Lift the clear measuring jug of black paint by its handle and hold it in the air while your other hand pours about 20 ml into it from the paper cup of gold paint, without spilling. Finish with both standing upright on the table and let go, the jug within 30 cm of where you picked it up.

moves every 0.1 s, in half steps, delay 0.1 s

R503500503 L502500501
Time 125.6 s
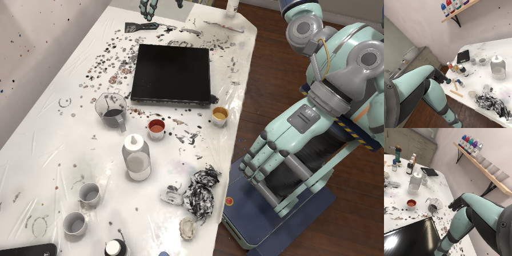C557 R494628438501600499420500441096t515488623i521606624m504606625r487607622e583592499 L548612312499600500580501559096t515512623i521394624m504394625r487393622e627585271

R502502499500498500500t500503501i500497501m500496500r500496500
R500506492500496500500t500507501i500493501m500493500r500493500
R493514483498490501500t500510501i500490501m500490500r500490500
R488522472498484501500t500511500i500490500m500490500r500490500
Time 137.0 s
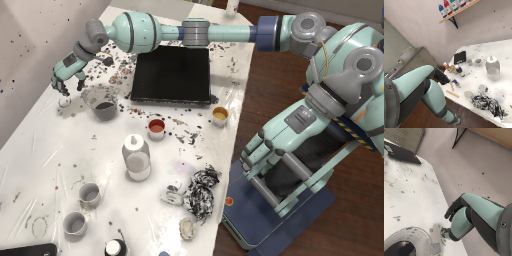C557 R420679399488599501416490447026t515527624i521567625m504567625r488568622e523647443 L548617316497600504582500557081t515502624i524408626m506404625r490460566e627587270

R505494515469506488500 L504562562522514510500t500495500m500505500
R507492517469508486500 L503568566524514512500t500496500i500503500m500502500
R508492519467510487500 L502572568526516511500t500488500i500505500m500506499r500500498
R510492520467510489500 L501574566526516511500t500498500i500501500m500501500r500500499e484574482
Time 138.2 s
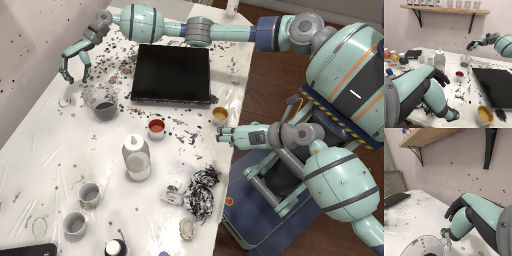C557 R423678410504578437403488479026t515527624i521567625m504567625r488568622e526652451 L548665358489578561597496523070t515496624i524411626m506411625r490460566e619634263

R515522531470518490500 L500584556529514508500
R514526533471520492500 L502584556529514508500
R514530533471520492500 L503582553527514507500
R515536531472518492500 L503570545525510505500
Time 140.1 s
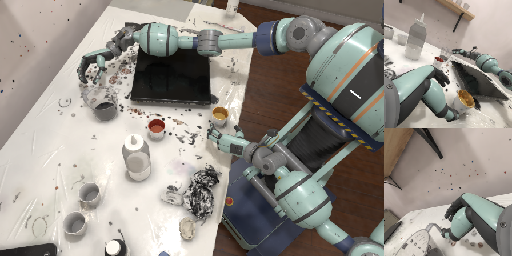C557 R426693423488542410401499513026t515527624i521567625m504567625r488568622e539670459 L548693378496550586600500505070t515496624i524411626m506411625r490460566e626673273

R504502493 L503500510
R503506482499502498500 L501502518e486494508
R499514469 L500508534e483506520
R494520460 L499512544e480516531
R494520458 L500518550e481520535
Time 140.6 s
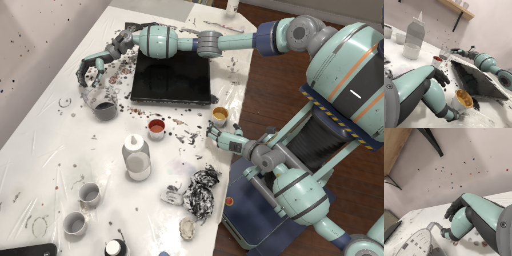C557 R425695419488542410401500514026t515527624i521567625m504567625r488568622e538671457 L547694381496550586600500505070t515496624i524411626m506411625r490460566e625674276

R496514466 L500522548e484520536
R501510475 L502520541e488516531
R503506482 L501516531e490510522
R503500491 L503512524e492504515
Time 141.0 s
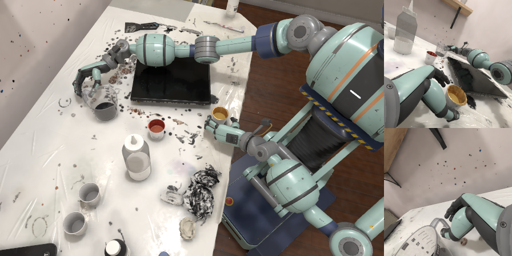C557 R423699411488542410401500513026t515527624i521567625m504567625r488568622e536672451 L547699391496550587600500505070t515496624i524411626m506411625r490460566e622681284

L503508518e492502509
Le494496502
hold
L502498501
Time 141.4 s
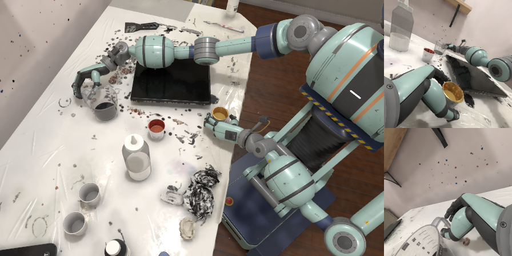C557 R422700410488542410401500513026t515527624i521567625m504567625r488568622e535672450 L547701394496550587600500505070t515496624i524411626m506411625r490460566e622683288

hold
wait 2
L502498501501500502500t500497500i500503500m500503500
Lt500495500i500504500m500505500
Li500504500m500505500
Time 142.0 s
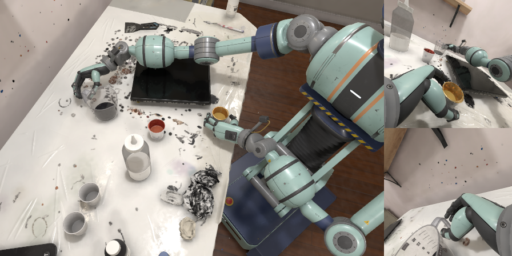C557 R422700410488542410401500513026t515527624i521567625m504567625r488568622e535672450 L546701394496550587600500505069t515495624i524411626m506411625r490460566e622683288

L503500503t500495500i500504500m500505500
Lt500496500i500505500m500505500
Lt500496500i500505500m500505500
Lt500496500i500505500m500505500
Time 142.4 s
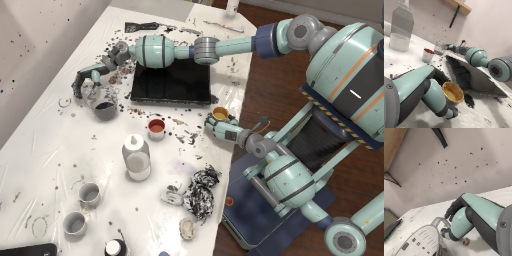C557 R422700410488542410401500513026t515527624i521567625m504567625r488568622e535672450 L546701394496550587600501505056t515489624i524417626m506418625r490460566e622683288

Lt500496500i500505500m500505500
Rt501506501i500493500m500493501 Lt500496500i500500499m500505500
Rt502518497i500487496m500488495 Lt500501500i500499500m500505500
Rt503522495i500487496m500488495 Lt500496500i500502500m500501500r500500499
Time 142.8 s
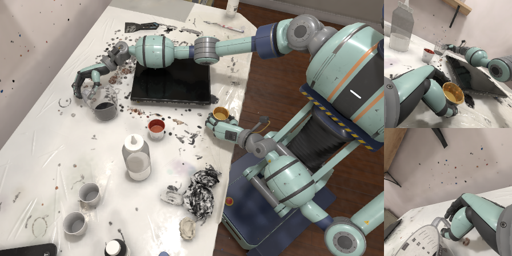C557 R422700410488542410401500513023t515528624i521566626m504566625r488568622e535672450 L546701394496550587600501505049t515487625i524421625m506424625r490460566e622683288

Rt503523493i500488495m501488494 Li500503500m500501499r500500497
Rt504523490i500488495m501489493 Lt500494499i500504499
Rt504526487m501489493 Lm500502499r500500497
Li500503500r500499498
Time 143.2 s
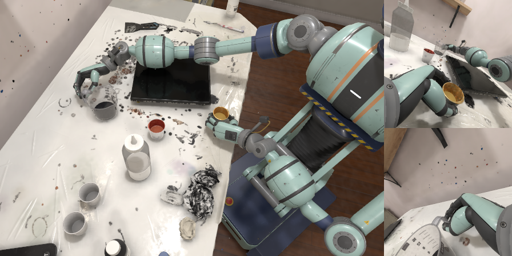C557 R422700410488542410401500513001t517541623i522557623m505555621r488568622e535672450 L546701394496550587600501505048t515486625i524422625m506424625r490460564e622683288

Lr500499498
Rt502525487
hold
hold
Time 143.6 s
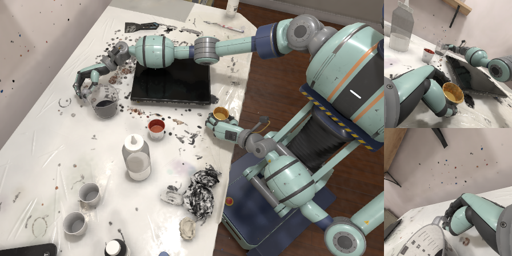C557 R422700410488542410401500513000t518541623i523557623m506556621r488568622e535672450 L546701394496550587600501505047t515485624i524422625m506424625r490459561e622683288

R507492502 L502492501
R507486502 L502480501
R509478502 L502464501
R511468501 L502450501e476464484
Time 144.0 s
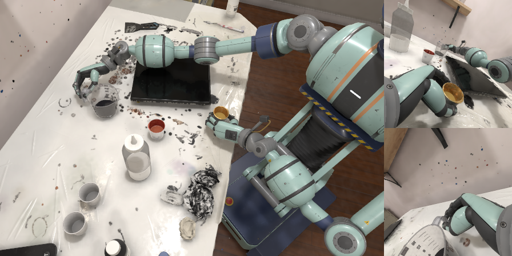C557 R422699410488542410401500513000t518542623i523557623m506557621r488568622e535672450 L546699394496550587600500505047t515485624i524422625m506424625r490459561e622683288

R513456500e497486509 L498430501e468452482
R517450501 L493416498498500501500t501496500i499503500m500503500e463442482
R527448498 L488408495495500504500e461432480
R536448495 L483404492492502507500e458420479
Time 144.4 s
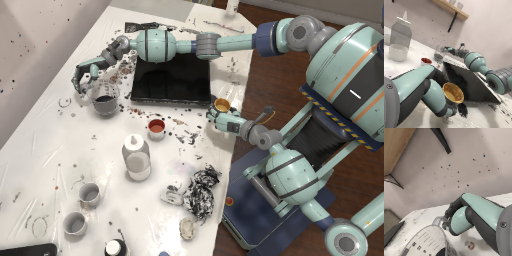C557 R424691410488542410401500514000t518542623i523557623m506557621r488568622e538671457 L545685394495550586600501505046t515485624i524423625m506425625r490459561e616675285

R548448494502498499500 L476404488489504512500e460410478
R562452490 L468408484484504515500e463404482
R575462486499496498500 L459418483480504518500e468402484
R584470481 L454432480477506521500
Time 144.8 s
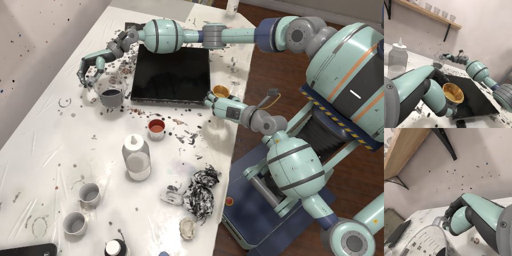C557 R433680408488543411401500513000t518542623i523557623m506557621r488568622e544669469 L539665391493557582600509503045t515485624i523423625m506426625r490459561e607657282

R589478478499494498500 L449446477475506522500
R595486474 L447456476475506522500
R596492471499494498500 L445468477477506521500
R595496470499494498500 L444478479479504521500
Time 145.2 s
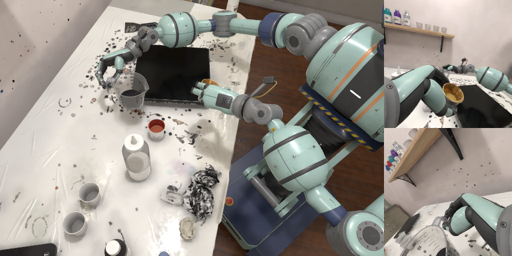C557 R452675403491544410401501510000t518542623i523557623m506557621r488568622e555665483 L528653385486569571597525495045t515485624i523423625m506426625r490459561e602639281

R594500466 L444486479480504518500e489454512
R593504462499496498500e529534498 L444492481482504516500e488458516
R588502459e522538491 L445496483487502512500e487468519
R582504459499496498500 L450500486490502509500
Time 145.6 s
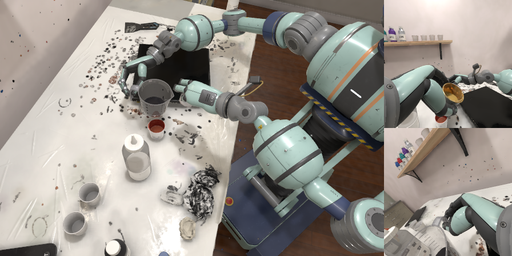C557 R472675395494544410400501508000t518542623i523557623m506557621r488568622e565669488 L514650380478576561592537487045t515485624i523423625m506426625r490459561e600628284

R566500464 L459498487493502506500
R552502470 L471502492497500503500
R536500481 L482502497499500502500
R522498489 L492502502
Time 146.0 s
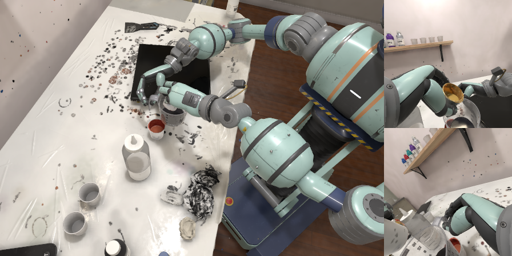C557 R486676387495544410400502507000t517542623i523557623m506557621r488568622e572677486 L504650377475578557590540484045t515485624i523423625m506426625r490459561e597624288

R512500497 L499500502
hold
hold
hold
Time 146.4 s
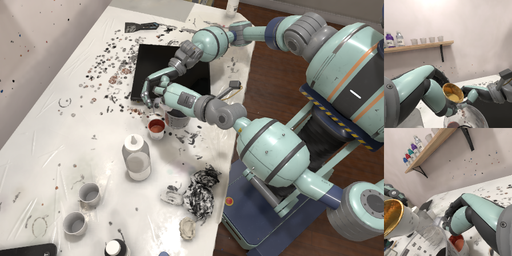C557 R489676385495544410400502506000t517542623i523557623m506557621r488568622e573678485 L502650376475578557590541484045t515485624i523423625m506426625r490459561e597624289

hold
hold
R503498503
hold
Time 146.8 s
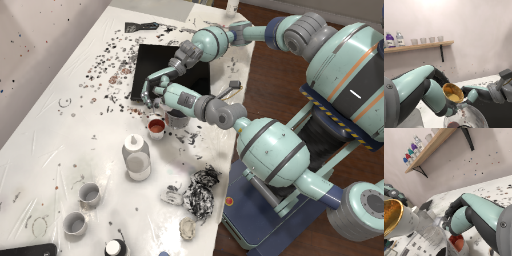C557 R488676385495544410400502506000t517542623i523557623m506557621r488568622e573678485 L502650376475578557590541484045t515485624i523423625m506426625r490459561e597624289

R503498503
hold
R503498503
L507500504498500501500
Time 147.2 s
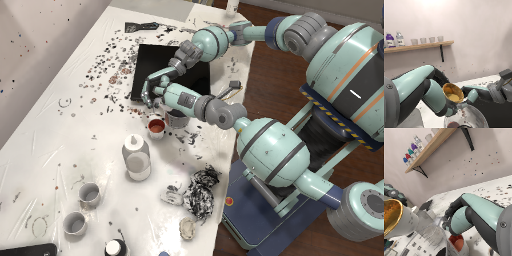C557 R489676385495544410400502506000t517542623i523557623m506557621r488568622e573678485 L502650376475578557590541484045t515485624i523423625m506426625r490459561e597624289

L507500504495500504500
L510498505492500509500
L510498505489502514500
L512498505484502517500
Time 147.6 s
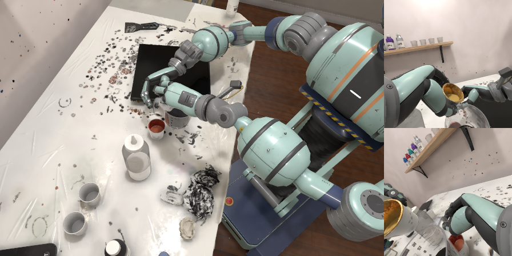C557 R489676386495544410400502506000t517542623i523557623m506557621r488568622e573678485 L502650376472579555589543483045t515485624i523423625m506426625r490459561e597624289

L512498507482502522500
L513498509480502525500
L513500509478502523500
Re480500489 L515500508478500523500e500512500
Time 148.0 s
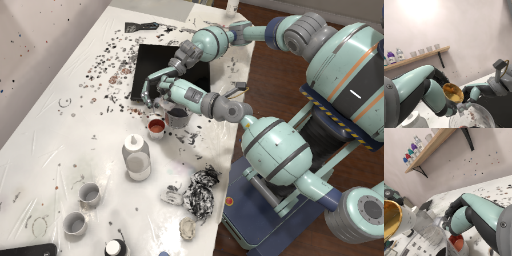C557 R489676386495544410400502506000t517542623i523557623m506557621r488568622e573678485 L503649377460580545580554475045t515485624i523423625m506426625r490459561e597628288

L513502509478500525500
L513506509480502523500
L511506509479502521500
L509506508481500520500
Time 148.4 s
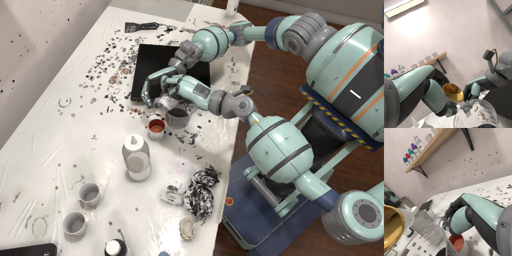C557 R489676386495544410400502506000t517542623i523557623m506557621r488568622e573678485 L505650378446578532570563465045t515485624i523423625m506426625r490459561e597632288

L509504508486500515500
L506502505490500509500
L505500503495500506500
hold
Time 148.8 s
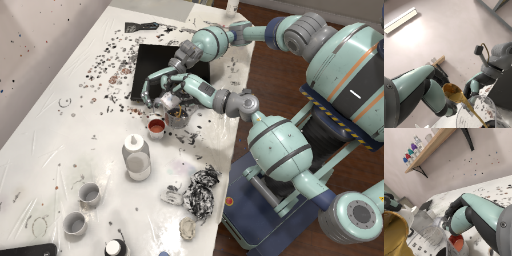C557 R489676386495544410400502506000t517542623i523557623m506557621r488568622e573678485 L505651378437574524562566458045t515485624i523423625m506426625r490459561e597635289

hold
hold
hold
hold
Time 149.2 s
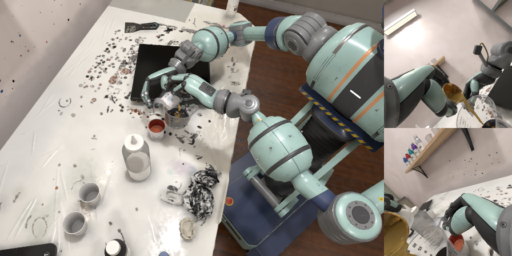C557 R489676386495544410400502506000t517542623i523557623m506557621r488568622e573678485 L505651378437574523562566458045t515485624i523423625m506426625r490459561e597635288

hold
hold
hold
hold
